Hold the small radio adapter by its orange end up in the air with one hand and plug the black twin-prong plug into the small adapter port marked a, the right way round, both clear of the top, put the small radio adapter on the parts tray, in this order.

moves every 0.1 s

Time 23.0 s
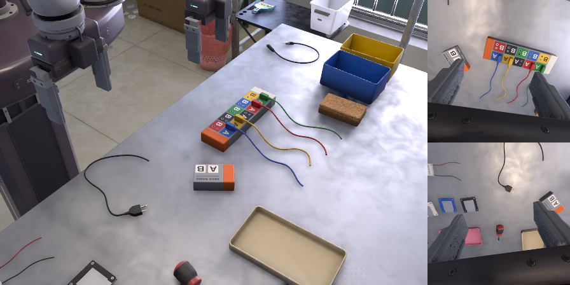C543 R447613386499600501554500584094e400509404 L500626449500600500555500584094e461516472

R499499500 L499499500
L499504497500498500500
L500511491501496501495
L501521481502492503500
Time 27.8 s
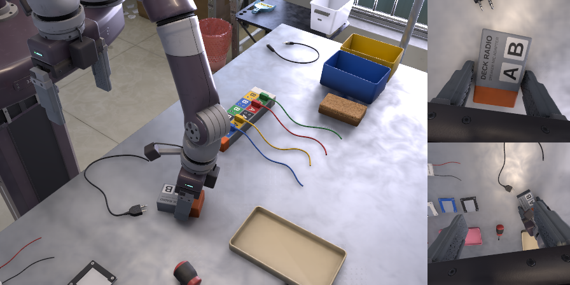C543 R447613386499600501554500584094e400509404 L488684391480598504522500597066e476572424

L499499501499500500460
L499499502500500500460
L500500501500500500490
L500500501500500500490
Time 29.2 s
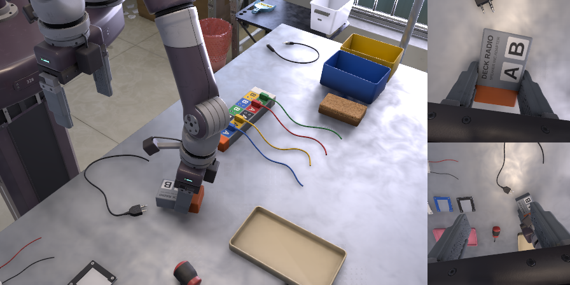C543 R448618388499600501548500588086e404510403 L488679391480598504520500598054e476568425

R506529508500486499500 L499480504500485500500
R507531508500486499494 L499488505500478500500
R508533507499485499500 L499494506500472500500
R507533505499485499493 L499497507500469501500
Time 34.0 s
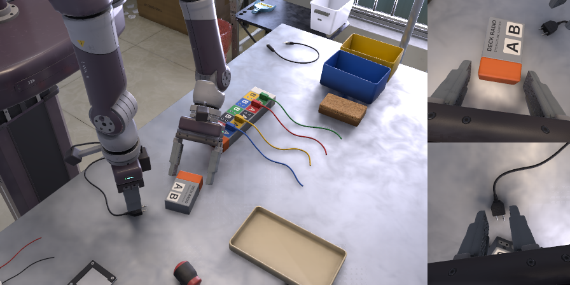C543 R460677386500600500466500594032e449551390 L490682405478571433405500531075e482576458

R497520498
R498517499
R498511500
R499506501
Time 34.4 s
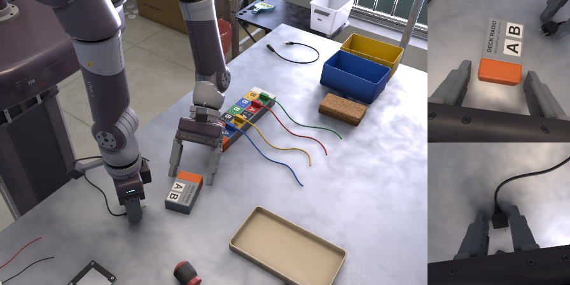C543 R459684385500600500465500594032e451558388 L490682405478571433405500531075e482576458

R499503501
hold
hold
R499499500500500500468 L499499500500501500460
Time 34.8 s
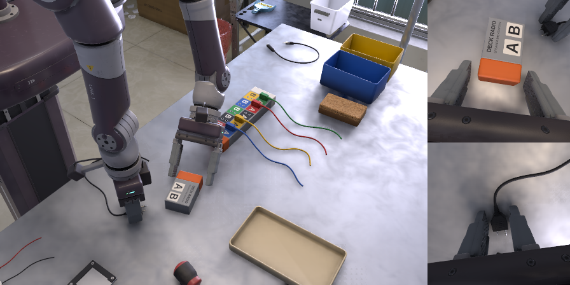C543 R459685385500600500465500594032e452559388 L490682405478571433405500531075e482576458

L499499500500501500460
L499499500500500500460
L499499500500500500490
L499499500500500499490
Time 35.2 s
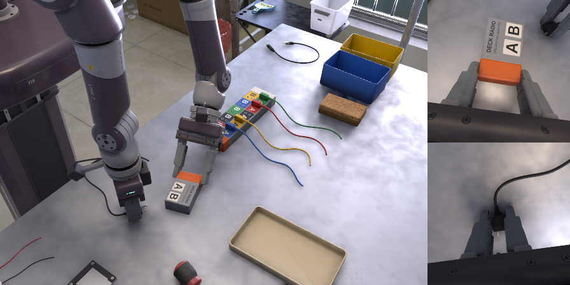C543 R459685385500600500465500594021e452559388 L490682405478571433405500531054e482576458

L499499501500500500490
hold
hold
L499499500
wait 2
R499493500 L499493500
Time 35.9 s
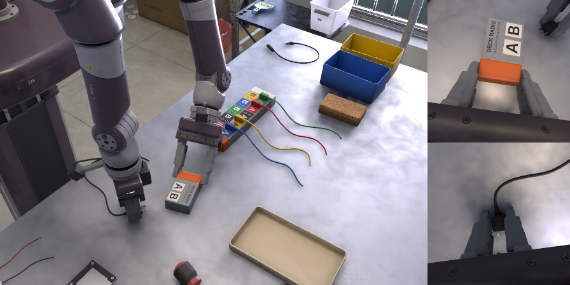C543 R459685385500600500465500594021e452559388 L490682405478571433405500531054e482576458

R500484500 L499484500
R501472500500501500500 L500472498501499500500
R503462500502503502500 L501463495503497500500
R508454500506507505500 L503458489507492500500
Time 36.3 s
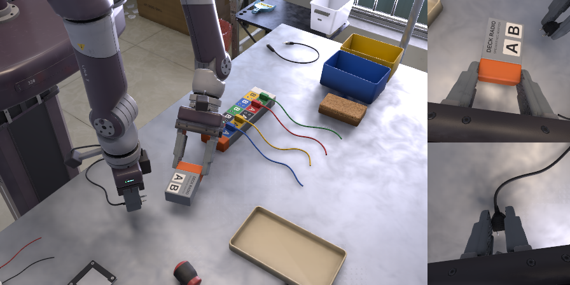C543 R460674385499600501467499594021e447549389 L490672404480572434404499529054e479566458

R513450501510512507500 L502456484512487501500
R509454504514517508500 L491458484515484503500
R502462507516519509500 L479463488516483504500
R495475508514515507500 L476473494513486504500
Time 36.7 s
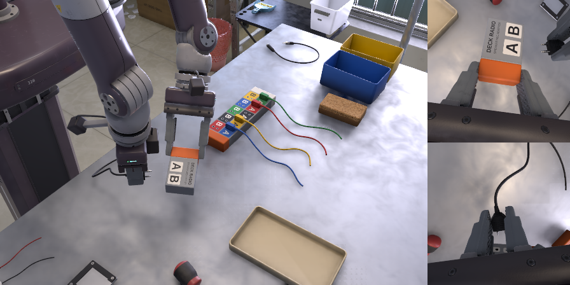C543 R464656387491598520490479597021e440538387 L487655399491584447400493506054e468546454

R493486508510510504500 L481483499508491503500
R495494506505505502500 L489491501504495502500
R498498503
hold
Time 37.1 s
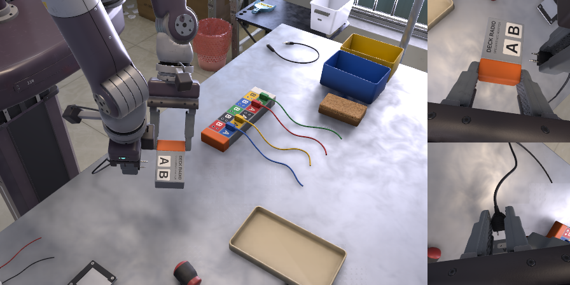C543 R462652389490595529500471596021e438536386 L482650398493588453401490496054e464539452

hold
R501499500
R502499500500500501500
R504499501
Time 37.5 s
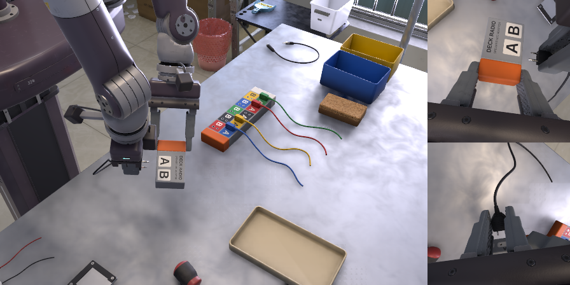C543 R463652389489595529500471596021e438537386 L482650398493588453401490497054e464539452

R506499501
R505499501
R502499501501500500500
R500499501
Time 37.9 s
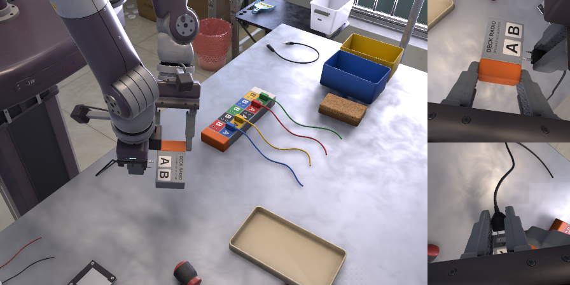C543 R465652389489595530500470595021e439538386 L482650398493588453401490497054e464539452

hold
hold
R500500501
R501500501
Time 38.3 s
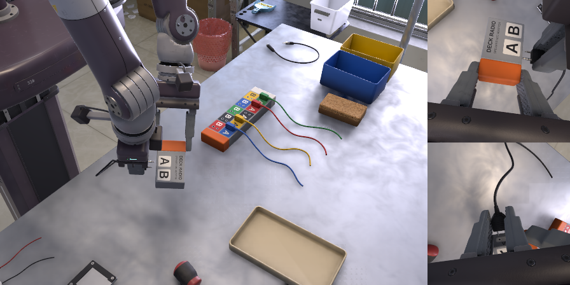C543 R465652389489595530500470595021e440538386 L482650398493588453401490497054e464539452

R502499501499500500500
R502499501
R502499501
R503500501
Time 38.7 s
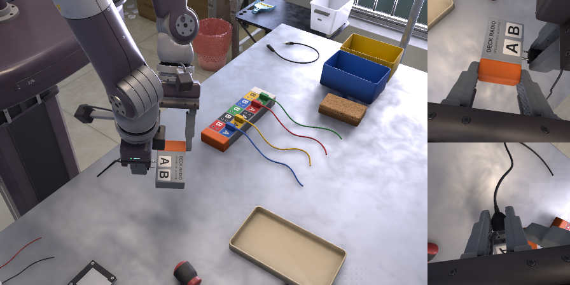C543 R467652389488595529500470596021e440538386 L482650398493588453401490496054e464539452

R504500501
R505500501500499499500
R506500501
R507500500500499498500
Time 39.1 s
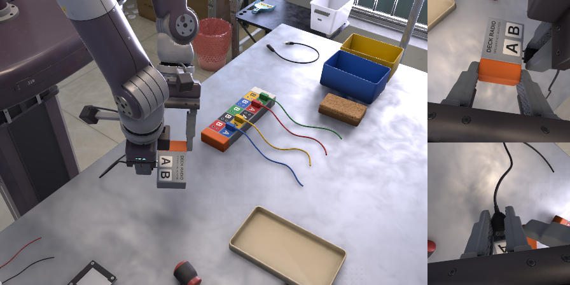C543 R469652389488595530499470595021e441539386 L483650398494588454400491496054e464539452

R508500500500499498500
R508501500500498498500
R510501500500498497500
R511501500
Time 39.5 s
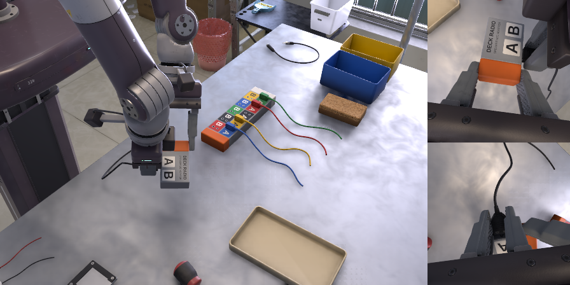C543 R471653389489595530496469595021e442540386 L484651398497589454400493493054e464539453

R512500500499499496500
R511500500 L492498500498504503500
R506500500
R503499501499501499500
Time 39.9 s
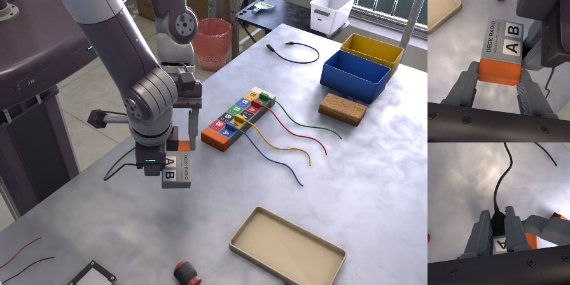C543 R472653389490595530494470595021e443541386 L484650398497589454400493493054e463539453

R498498501499503501500
R494498501499504502500
R492498501499504502500
R493498501499504502500 L496499500
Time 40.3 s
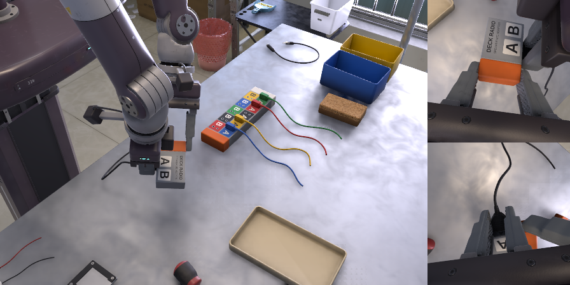C543 R470652389488595529500471596021e442540386 L482650398493588453401490497054e464539453

R495498501
hold
hold
R500499501501499500500
R501500501501499499510
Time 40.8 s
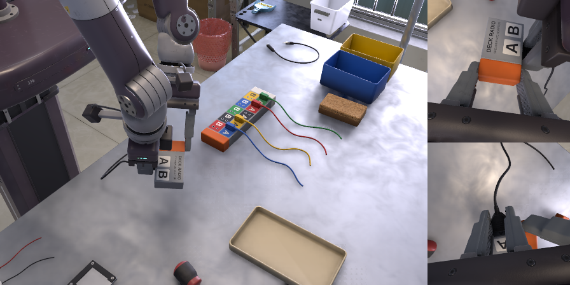C543 R470652389488595529501470596021e442540386 L482650398492588453401490497054e464539453

R501500500500499499508
R500498500
R499495499
R497492498
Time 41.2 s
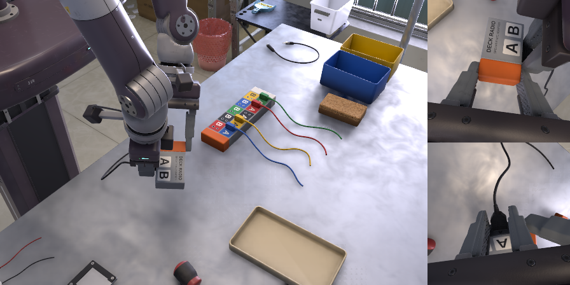C543 R470652389489595529500470596029e441539386 L482650398493588453401490497054e464539453

R495487496
R492484494500500500511 L500498500
R486486491 L506496495499497500500
R480490488500500501521 L514493487498492499500
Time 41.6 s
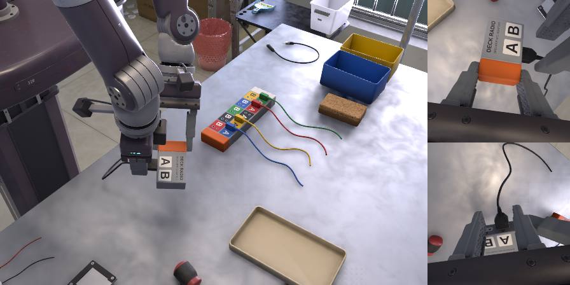C543 R467646386489595529500470596040e437535386 L483650397494588453401490495054e464539452

R476496486 L527490477496486498500
R476501486 L538488468495481497500
R480503490 L546491464494475496500
R486502494 L550495463493471495500
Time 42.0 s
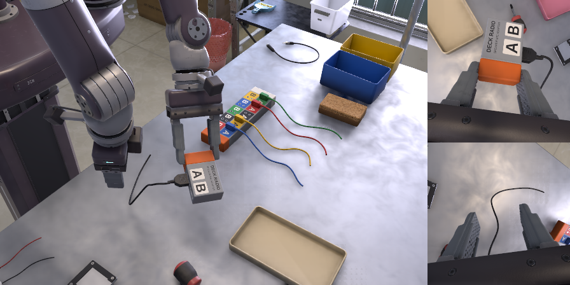C543 R457646381489595530500470595058e432533382 L498647385510585448405492469054e467542447

R492501497 L550502465493470494500
R497500500499500500503 L548510470494470493500
L544520476495469492500
R499499501500500500500 L540528482496469491500
